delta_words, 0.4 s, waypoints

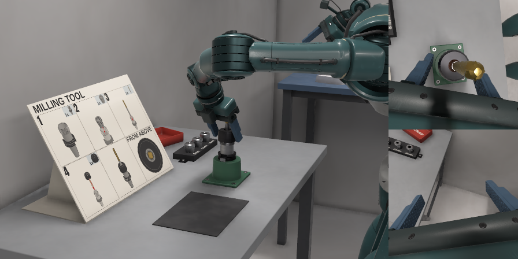R 377 305 2022, -71 67 23, -1 -34 94, 110. L 87 470 1596, 33 87 37, 75 0 -66, 68. Base. Camera 599, 0 28 96, 100 0 0

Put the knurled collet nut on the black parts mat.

R right 0 L right 1 up 1 away 1 cw 51 B500500500
